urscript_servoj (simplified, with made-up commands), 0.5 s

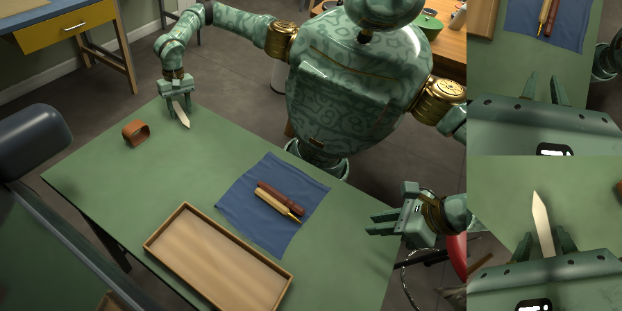R joints 109 95 -95 117 -108 93 -70, 421 -421 855, 11 23 -97, 90 -44 0, 49. L joints 101 65 -71 108 -97 101 -77, 499 241 960, 0 -50 -87, -100 0 0, 26. Torso joints 189. Base. Camera 932 125 1505, -55 -34 -76, -59 80 7
right: servoj([1.8982, 1.6497, -1.6533, 2.0484, -1.8925, 1.6153, -1.2223])
right: rq_move(141)
left: servoj([1.7695, 1.1343, -1.2348, 1.8798, -1.6899, 1.7647, -1.3382])
left: rq_move(195)
set_torso([0.189])
set_base([0.000, 0.000, 0.0000])

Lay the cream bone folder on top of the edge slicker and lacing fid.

right: servoj([1.8949, 1.6481, -1.6557, 2.0466, -1.8920, 1.6064, -1.2193])
right: rq_move(233)
left: servoj([1.7690, 1.1332, -1.2353, 1.8781, -1.6902, 1.7644, -1.3389])
set_base([0.000, 0.000, -0.0004])
